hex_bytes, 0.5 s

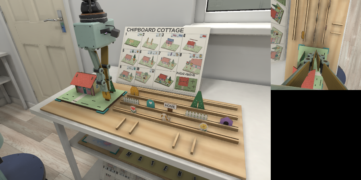R -140 289 592, 0 100 0, -46 0 -89, 8. Base. Camera 382, -3 47 88, 100 6 0

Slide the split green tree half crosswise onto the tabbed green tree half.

C04712590803807800D73800800800
